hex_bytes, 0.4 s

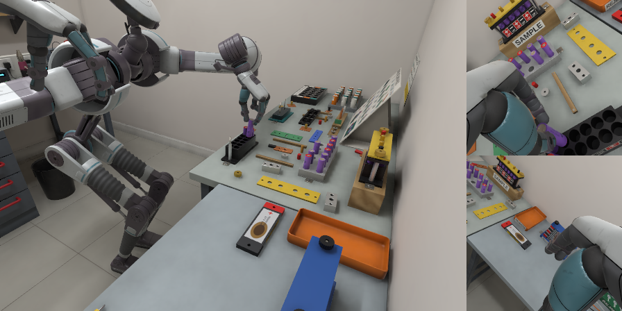R -299 136 499, 1 100 0, 98 -1 -19, 119, tips 21 -14 152, 30 130 154, 6 130 155. L 76 367 938, -8 99 9, -87 -11 48, 5, tips 22 -41 153, 24 -76 155, 9 -56 79. Base. Camera 1296, 1 49 87, 100 -2 0

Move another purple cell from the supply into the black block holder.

8008008008008008000008008008008008008008008008008178038657F07AC7F5FFF800800800800800800800800800800800800
